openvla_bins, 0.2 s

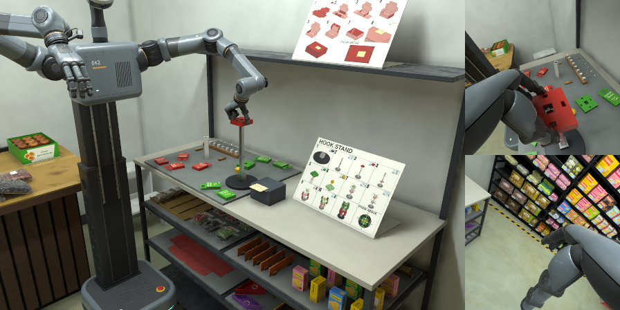R -462 -195 1152, 1 94 35, 67 25 -69, 96, tips 17 -13 122, 29 106 123, 6 107 125, -18 107 121. L 33 -159 1771, 25 78 57, 77 20 -61, 47, tips 17 -4 124, 27 -90 128, 6 -45 63, -14 -43 57. Base. Camera 806, -1 -94 -35

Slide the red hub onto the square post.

128 128 128 128 128 128 255 128 128 128 128 128 128 128 128 128 128 128 128 128 133 129 128 128 128 85 128 128 128 128 128 128 128 128 128 128 128 128 128 128 128
